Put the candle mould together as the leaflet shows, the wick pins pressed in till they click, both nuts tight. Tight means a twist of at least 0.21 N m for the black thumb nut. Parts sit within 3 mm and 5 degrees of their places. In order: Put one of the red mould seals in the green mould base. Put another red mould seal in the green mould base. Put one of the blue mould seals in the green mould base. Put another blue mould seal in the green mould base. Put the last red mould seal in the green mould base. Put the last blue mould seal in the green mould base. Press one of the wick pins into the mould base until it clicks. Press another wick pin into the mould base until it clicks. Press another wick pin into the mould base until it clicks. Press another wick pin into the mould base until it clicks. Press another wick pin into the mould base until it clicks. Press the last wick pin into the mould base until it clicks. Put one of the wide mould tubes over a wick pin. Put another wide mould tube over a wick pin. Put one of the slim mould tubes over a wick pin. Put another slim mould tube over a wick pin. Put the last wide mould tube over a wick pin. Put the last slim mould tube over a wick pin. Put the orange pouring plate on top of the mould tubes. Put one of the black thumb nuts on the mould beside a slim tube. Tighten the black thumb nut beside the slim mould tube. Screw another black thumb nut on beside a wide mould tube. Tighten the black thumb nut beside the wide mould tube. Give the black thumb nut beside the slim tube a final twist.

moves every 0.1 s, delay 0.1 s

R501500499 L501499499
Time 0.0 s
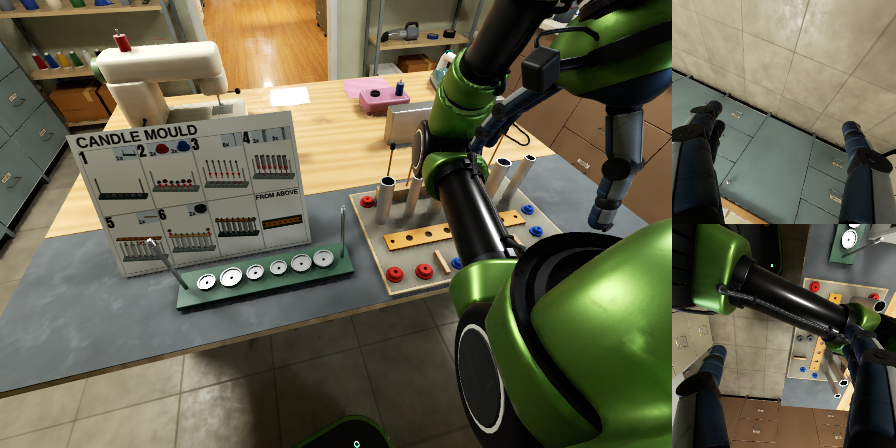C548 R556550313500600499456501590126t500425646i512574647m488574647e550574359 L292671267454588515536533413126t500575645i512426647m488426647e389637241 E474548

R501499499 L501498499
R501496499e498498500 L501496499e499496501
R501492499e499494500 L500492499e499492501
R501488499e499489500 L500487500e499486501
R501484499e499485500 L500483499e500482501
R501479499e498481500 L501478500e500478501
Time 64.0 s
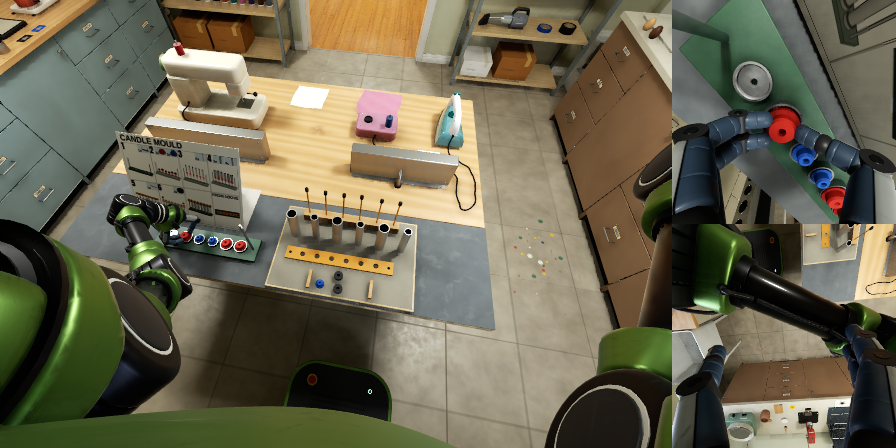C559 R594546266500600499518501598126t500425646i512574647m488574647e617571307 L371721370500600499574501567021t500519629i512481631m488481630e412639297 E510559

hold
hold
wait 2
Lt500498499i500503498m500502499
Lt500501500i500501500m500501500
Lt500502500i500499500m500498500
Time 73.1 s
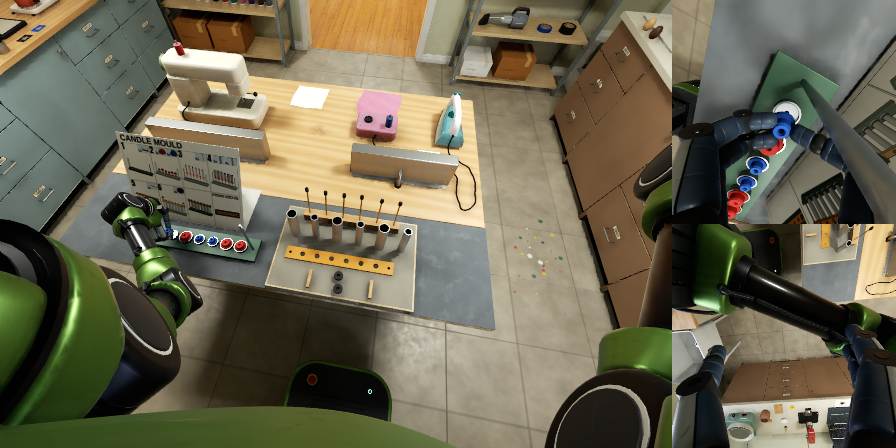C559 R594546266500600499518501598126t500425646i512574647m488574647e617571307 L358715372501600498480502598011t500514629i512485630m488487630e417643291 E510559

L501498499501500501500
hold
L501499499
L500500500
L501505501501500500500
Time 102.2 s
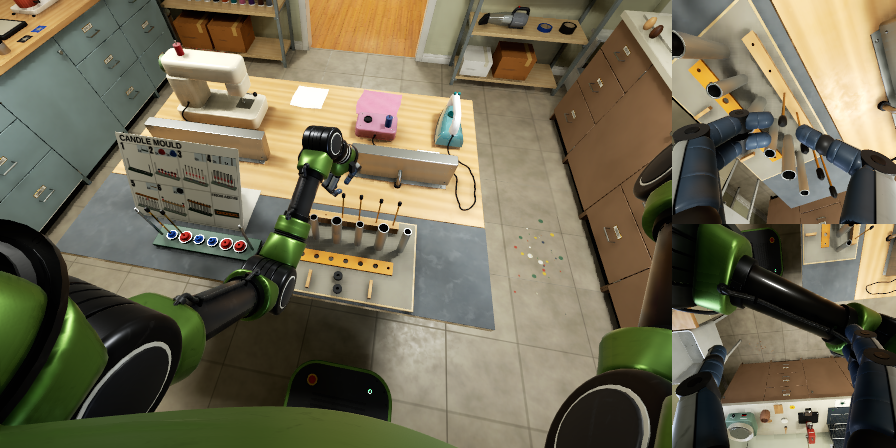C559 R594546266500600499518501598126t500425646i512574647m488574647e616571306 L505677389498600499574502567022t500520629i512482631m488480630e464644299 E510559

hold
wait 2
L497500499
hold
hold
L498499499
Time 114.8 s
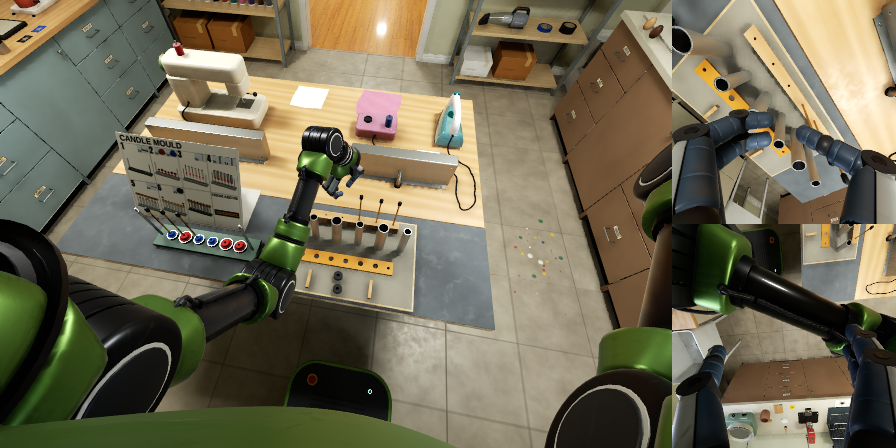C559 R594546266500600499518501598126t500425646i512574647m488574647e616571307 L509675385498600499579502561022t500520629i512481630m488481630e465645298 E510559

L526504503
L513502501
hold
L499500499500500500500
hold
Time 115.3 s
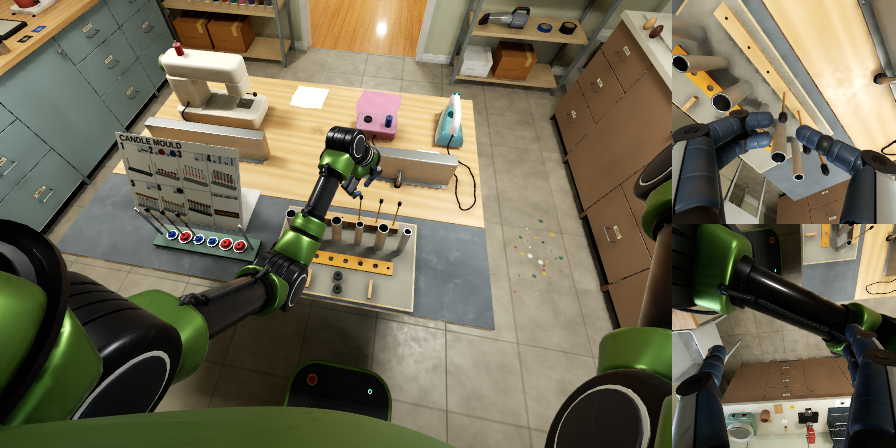C559 R594546266500600499518501598126t500425646i512574647m488574647e616571307 L520676386499600499580502560022t500520629i512481630m488481630e470642301 E510559

hold
hold
hold
hold
L497499499
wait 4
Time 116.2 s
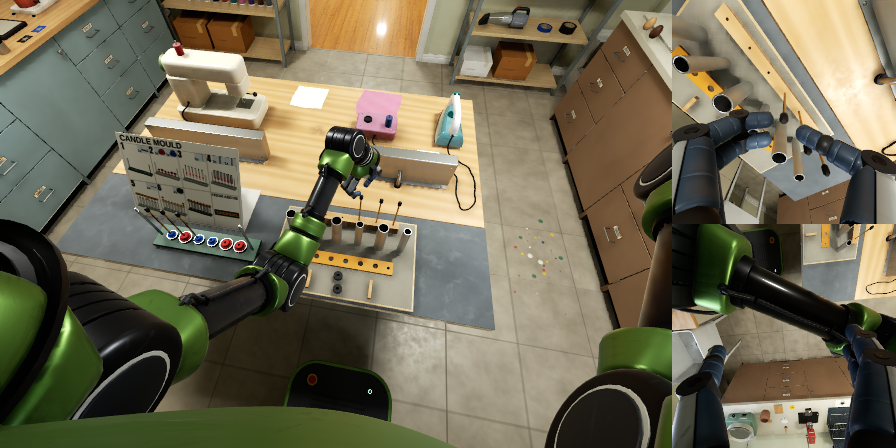C559 R594546266500600499518501598126t500425646i512574647m488574647e616571307 L520676386499600499580502560022t500520629i512481630m488481630e470642301 E510559

L499506499
L500514498t500498499i500502499m500502499
L500521498t500497500i500503500m500503500
L499523498t500498500i500502500m500501500
L499520499t500495498i500504499m500504499
L499514499t500496501i500505501m500504501
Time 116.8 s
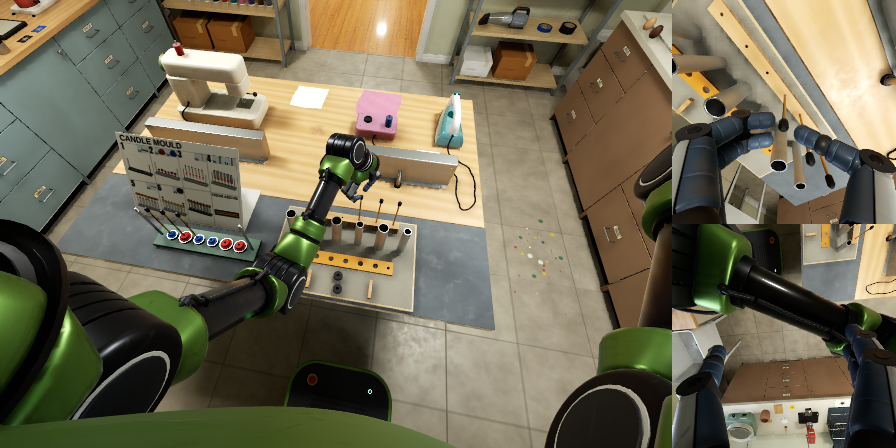C559 R594546266500600499518501598126t500425646i512574647m488574647e616571307 L520683386498600499580502560018t500518629i512483630m488483630e470643299 E510559

L499508499
L499504499t500497502i500504501m500504501
Lt500496501i500505500m500505500
L499501499t500495500i500506500m500506500
Lt500499500i500506500m500501500
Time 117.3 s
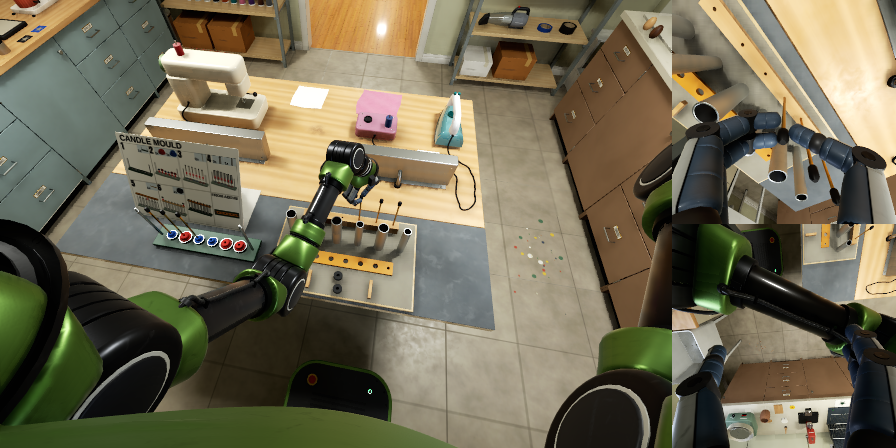C559 R594546266500600499518501598126t500425646i512574647m488574647e616571307 L520687386499600499580502560007t500513630i512489631m488488631e469643299 E510559

L498500498t500498499i500501499m500502499
Lt500495497i500502498m500504497
Lt500491495i500503497m500507496
Lt500490493i500505496m500508495
Lt500492494i500504497
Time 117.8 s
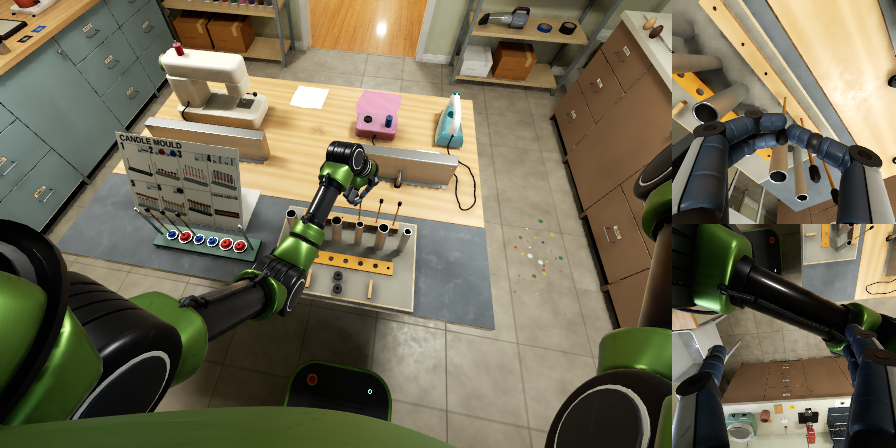C559 R594546266500600499518501598126t500425646i512574647m488574647e616571307 L520687386499600499580502560002t500510629i512495629m488489631e469643299 E510559

Lt500492495m500510495
Lt500493496i500502500
L499494499
L499486499
L499475499
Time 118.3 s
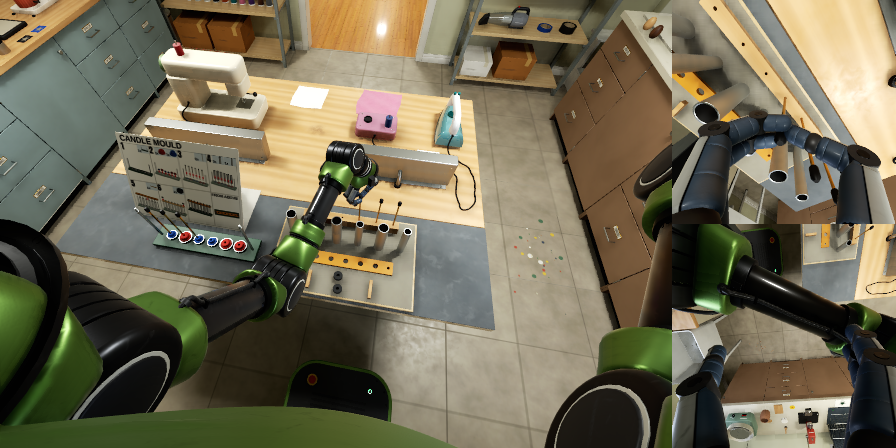C559 R594546266500600499518501598126t500425646i512574647m488574647e616571307 L520686386499600499580502560000t500509628i512498627m488488630e469643299 E510559

L499464499
L497460499
L493460499
L484464499
L471467498
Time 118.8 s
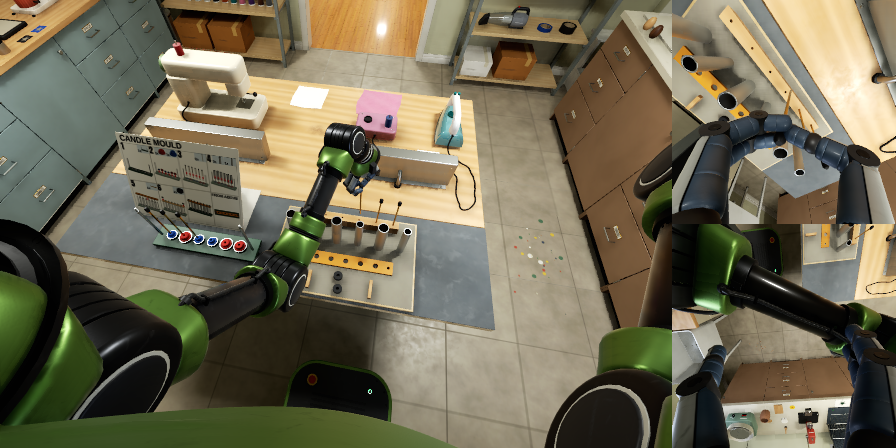C559 R594546266500600499518501598126t500425646i512574647m488574647e616571307 L519673386499600499580502560000t500508628i512498628m488488631e470642301 E510559

L456469497
L442469496500499500500
L431469496m500511494
L425470496500498500500
L421473495499497501500
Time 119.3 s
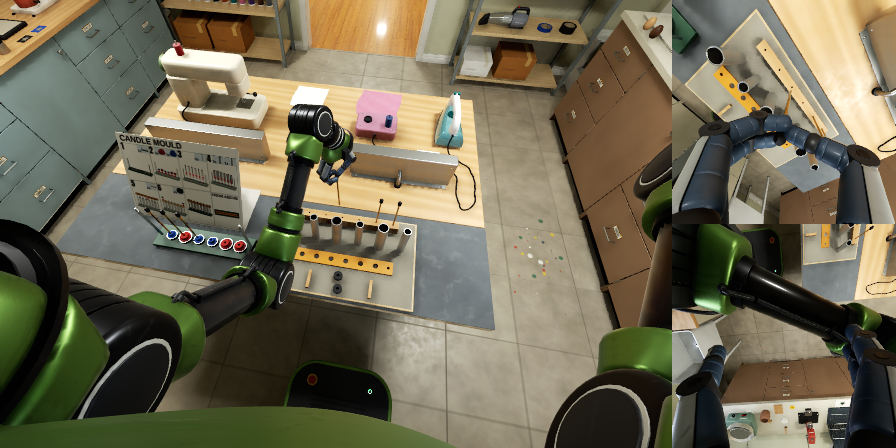C559 R594546266500600499518501598126t500425646i512574647m488574647e616571307 L498659385499600500579501561000t500508628i512498628m488488631e463643301 E510559

L418477494499497501500
L417483492499496501500
L416491491499496500500
L416502488500495500500
L417512485500495500500
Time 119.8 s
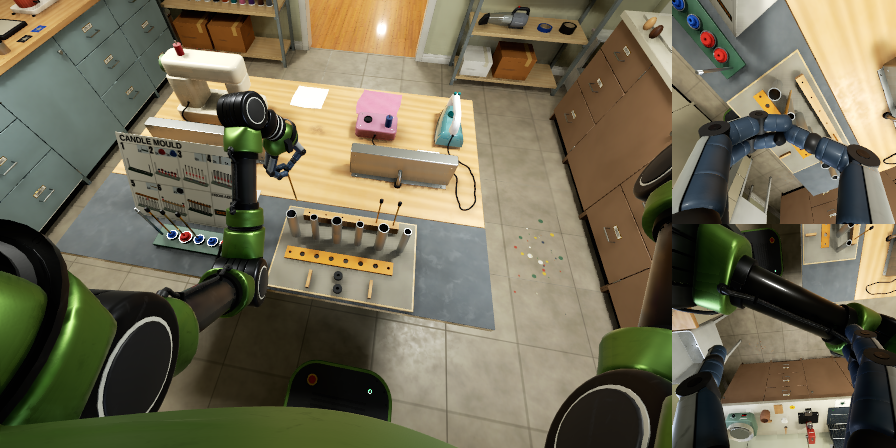C559 R594546266500600499518501598126t500425646i512574647m488574647e616571306 L464651383499600499576501565000t500508628i512498628m488488631e451645301 E510559

L419520482500494501500t500494497m500512493
L421525481499494501500
L423529480499493501500
L424531480499493501500
L425531481500493501500
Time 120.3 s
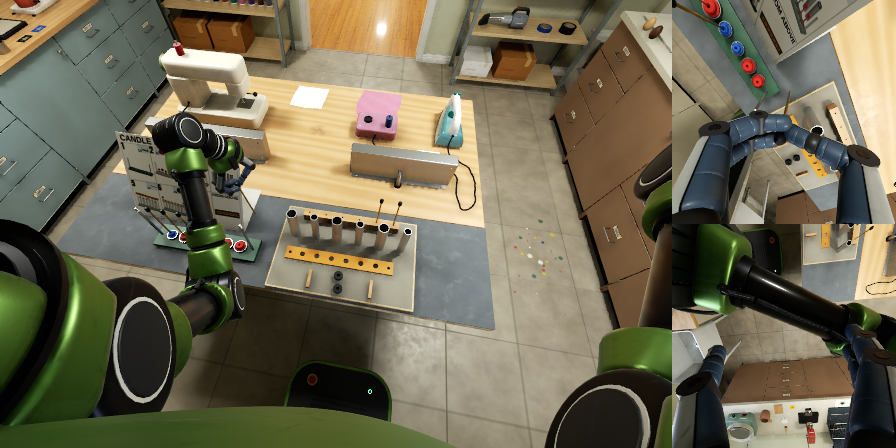C559 R594546266500600499518501598126t500425646i512574647m488574647e617571307 L430661376499600498570502572000t500509628i512498628m488489631e439648293 E510559

L428530481500494501500
L433529482500494501500
L442525484500495501500
L453521487500496501500
L464517490500497501500
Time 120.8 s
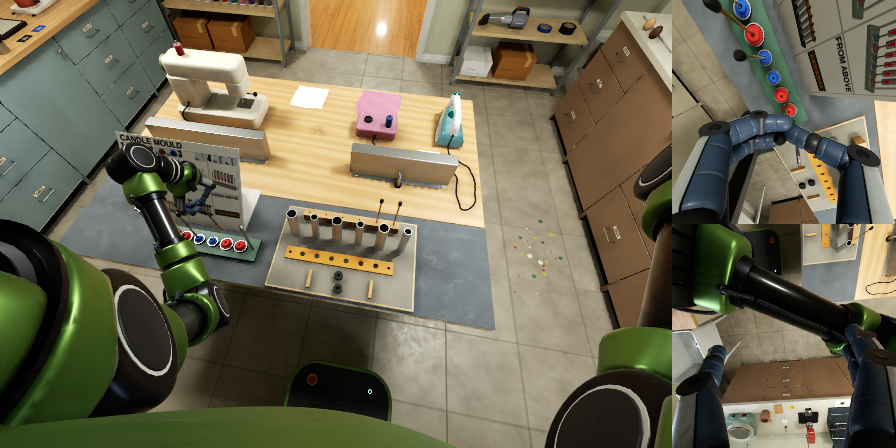C559 R594546266500600499518501598126t500425646i512574647m488574647e617571307 L401673369499600498563502577000t500509628i512498628m488489631e431650287 E510559

L475512493
hold
L495502498
hold
hold
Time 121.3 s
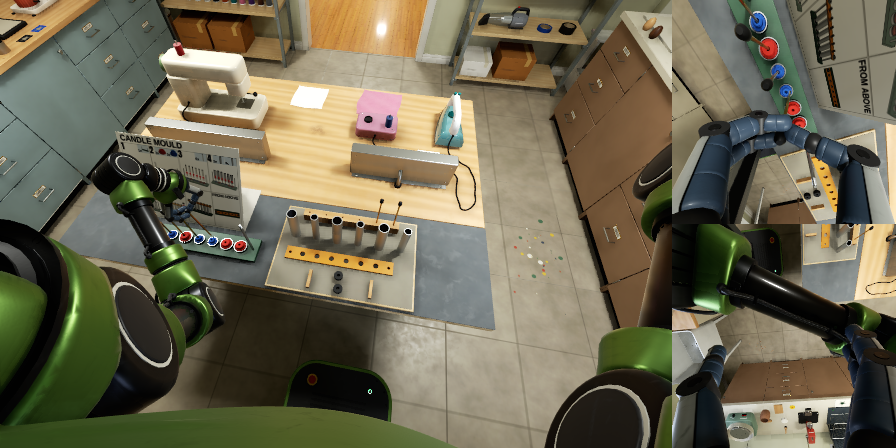C559 R594546266500600499518501598126t500425646i512574647m488574647e617571307 L393677367498600498562503579000t500509628i512498628m488489631e428649286 E510559

hold
hold
hold
L501499499
L502499499
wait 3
